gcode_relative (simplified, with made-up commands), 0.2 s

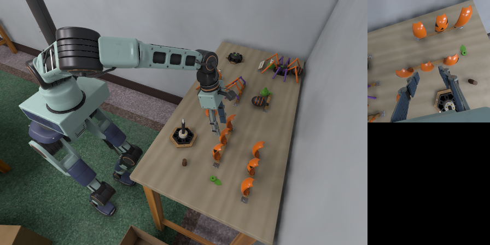R 626 185 921, 33 0 -95, -1 -100 0, 62. Base. Camera 720 -367 1569, -27 59 -76, 90 43 1

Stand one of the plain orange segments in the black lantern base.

G91 G1 X3.7 Y1.6 Z-8.0
